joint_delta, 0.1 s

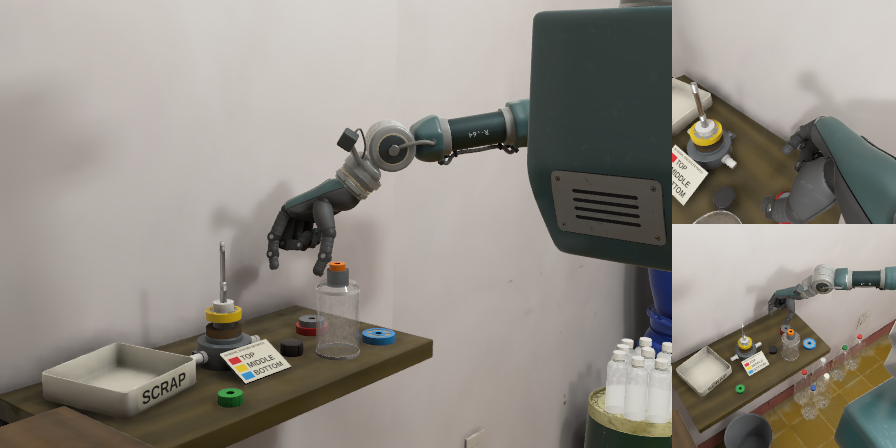R joints 80 46 -93 94 -102 37 -139, 604 -51 112, -11 38 -92, 95 32 2, 38, tips 15 10 124, 15 83 125, 6 44 74, -10 40 65, -22 39 59. Torso joints 732. Base. Camera -334 798 412, 70 -69 -19, -70 -71 0

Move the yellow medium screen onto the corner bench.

R519435487498463510566499t500500500i500499500m500500501r500500500l501500500 T497 B500500500
